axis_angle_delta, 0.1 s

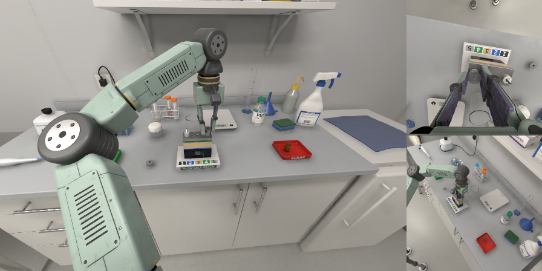R 645 -221 146, 0 0 -100, 16 99 0, 24. Base. Camera 238 -34 420, 76 -32 -57, -39 -92 0

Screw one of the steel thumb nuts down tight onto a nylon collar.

position: 0.0 0.0 0.0; rotation: 0.00 0.01 1.00 2.5; gripper: 1.5
base: 0.0 0.0 0.0
